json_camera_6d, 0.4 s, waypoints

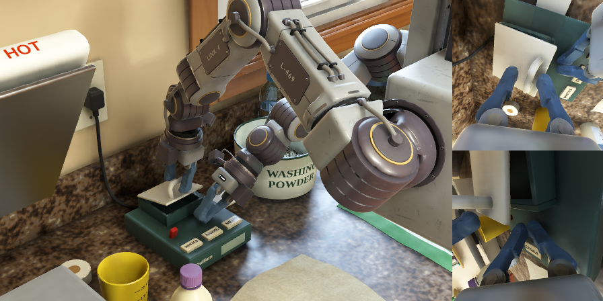R -44 122 1238, -67 74 -1, 40 38 83, 0. L -91 54 1232, -14 79 60, 69 51 -52, 26. Base. Camera 784, 1 -87 -50
{"right": {"position": [-0.044, 0.122, 1.238], "rotation": [-0.619, -0.554, 0.557, 0.405, 0.383, 0.830], "gripper": 0.000}, "left": {"position": [-0.091, 0.054, 1.232], "rotation": [0.715, -0.337, 0.613, 0.685, 0.513, -0.517], "gripper": 0.026}, "base": [0.000, 0.000, 0.000]}

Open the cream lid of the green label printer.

{"right": {"position": [-0.044, 0.125, 1.239], "rotation": [-0.618, -0.554, 0.558, 0.406, 0.382, 0.830], "gripper": 0.001}, "left": {"position": [-0.091, 0.054, 1.231], "rotation": [0.715, -0.337, 0.613, 0.685, 0.513, -0.517], "gripper": 0.000}, "base": [0.000, 0.000, 0.000]}
